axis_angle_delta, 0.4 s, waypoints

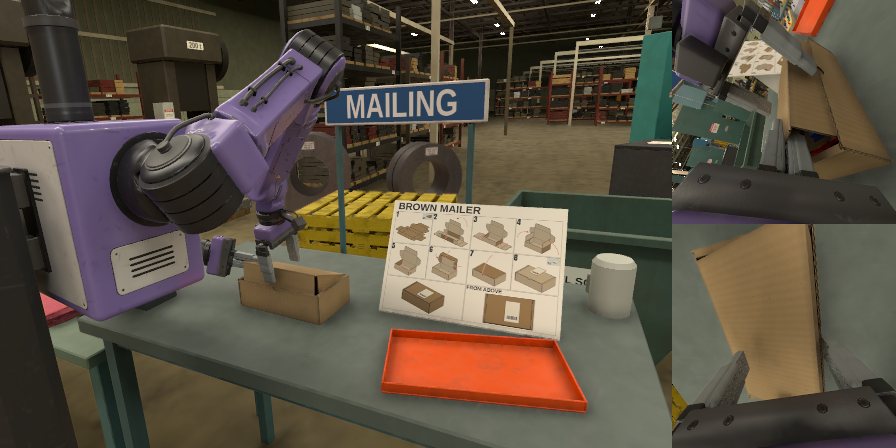R 458 -8 106, 17 2 -99, -98 -10 -17, 94. L 453 69 101, 50 -84 -22, -32 5 -95, 7. Base. Camera -247 -693 476, 78 57 -27, 58 -81 -4

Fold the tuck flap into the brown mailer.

right position: -3.8 -1.5 0.6; rotation: -0.19 -0.10 -0.98 1.0
left position: -0.2 0.0 -0.1; rotation: 0.63 0.06 -0.77 0.6; gripper: 0.0
base: 0.0 0.0 0.0
